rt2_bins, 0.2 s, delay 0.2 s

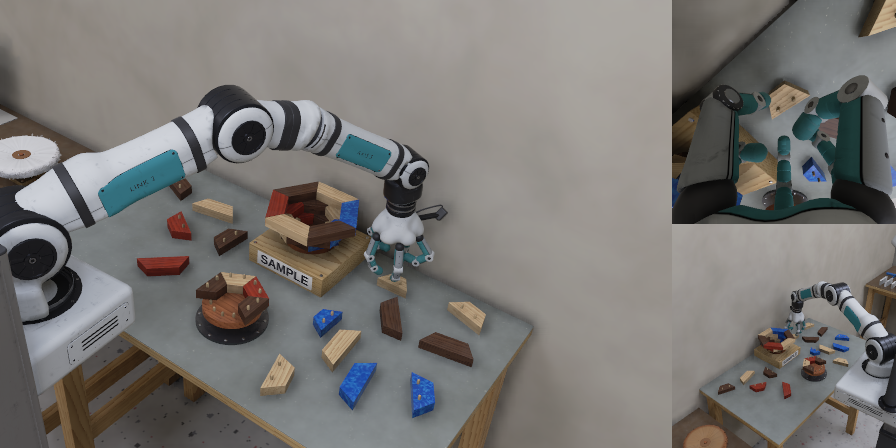R 709 -311 68, 5 0 -100, -100 4 -5, 51, tips 0 -38 147, 26 -8 108, 18 24 147, -18 25 147, -25 -9 108. Base. Camera -464 -790 1048, 72 39 -58, 52 -85 8

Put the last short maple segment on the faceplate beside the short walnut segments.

0 129 128 125 128 128 128 182 128 128 128 128 128 128 128 128 128 128 128 128 128 128 128 128 128 128
